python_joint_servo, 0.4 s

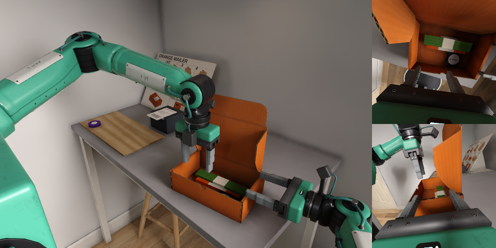R joints 53 43 -59 80 -28 69 -91, 621 -136 81, -15 99 -3, 99 15 0, 80. L joints 109 19 -105 99 -75 79 86, 546 13 117, 1 0 -100, 16 -99 0, 67. Torso joints 517. Base. Camera 122 -395 525, 62 65 -44, 72 -69 -2
right.servo_j([0.931, 0.749, -1.030, 1.393, -0.485, 1.204, -1.580])
right.gripper.move(0.080)
left.servo_j([1.894, 0.331, -1.836, 1.732, -1.301, 1.374, 1.495])
left.gripper.move(0.067)
torso.move(0.517)
base.move(0.000, 0.000, 0.000)

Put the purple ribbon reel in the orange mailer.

right.servo_j([0.931, 0.750, -1.038, 1.388, -0.504, 1.204, -1.587])
left.servo_j([1.931, 0.614, -1.874, 1.939, -1.337, 1.394, 1.399])
